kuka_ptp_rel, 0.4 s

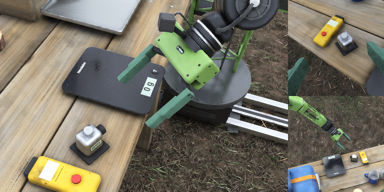R joints 0 36 110 -100 33 -46, 927 -134 995, 54 -54 -65, -70 -71 0, 104. Torso joints 600. Camera 1288 -51 1433, -64 -13 -76, -30 95 8

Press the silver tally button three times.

PTP_REL {A1 -0.10, A2 -0.05, A3 0.11, A4 0.03, A5 0.06, A6 0.06}
